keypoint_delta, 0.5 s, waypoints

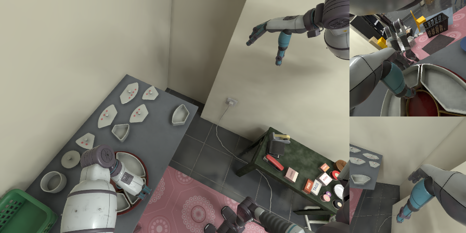R 396 490 588, 0 100 0, -64 0 77, 119, tips 21 -14 152, 30 130 154, 6 130 155. L -118 846 109, 1 100 0, -92 1 39, 75, tips 21 -10 153, 34 -105 155, 9 -106 155. Base. Camera 898, 6 87 48, 100 -7 0

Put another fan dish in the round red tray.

R500500500t500500500 L500491502491500503510499498t500504500i500494500m500495500 B500500500
